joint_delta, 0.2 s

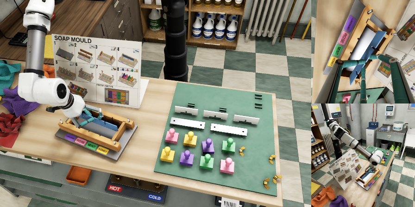R joints 26 97 -71 60 -50 75 18, 227 -699 89, -14 32 -94, -37 86 35, 23, tips 0 3 195, 21 13 199, -21 13 200. Torso joints 497. Base. Camera 899 -878 914, -51 39 -76, 66 75 -6

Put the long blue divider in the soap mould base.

R498492498493501496497501t500514494i497488498m502489498 B500500500
